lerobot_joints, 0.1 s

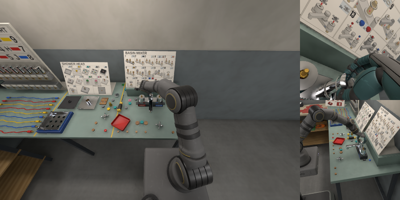R joints -12 40 15 87 -60 43 90, 583 156 919, 0 0 -100, 90 -43 0, 30, tips 13 18 104, 21 59 105, 6 62 105. Torso joints 559. Base. Head 0 50. Camera 18 161 1526, 64 0 -77, 0 -100 0
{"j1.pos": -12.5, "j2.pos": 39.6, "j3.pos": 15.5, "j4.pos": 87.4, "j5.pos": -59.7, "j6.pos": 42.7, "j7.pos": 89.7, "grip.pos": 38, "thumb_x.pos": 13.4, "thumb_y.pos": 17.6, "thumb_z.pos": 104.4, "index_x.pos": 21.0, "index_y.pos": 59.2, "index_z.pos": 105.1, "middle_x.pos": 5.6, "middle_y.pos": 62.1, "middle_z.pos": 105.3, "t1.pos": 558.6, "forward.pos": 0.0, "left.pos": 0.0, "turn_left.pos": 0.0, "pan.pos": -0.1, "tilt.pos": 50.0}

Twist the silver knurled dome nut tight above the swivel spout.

{"j1.pos": -12.6, "j2.pos": 39.6, "j3.pos": 15.4, "j4.pos": 87.4, "j5.pos": -59.5, "j6.pos": 43.3, "j7.pos": 90.1, "grip.pos": 40, "thumb_x.pos": 13.4, "thumb_y.pos": 16.4, "thumb_z.pos": 104.4, "index_x.pos": 20.5, "index_y.pos": 60.8, "index_z.pos": 105.1, "middle_x.pos": 5.6, "middle_y.pos": 63.5, "middle_z.pos": 105.3, "t1.pos": 558.6, "forward.pos": 0.0, "left.pos": -0.2, "turn_left.pos": 0.0, "pan.pos": -0.1, "tilt.pos": 50.0}
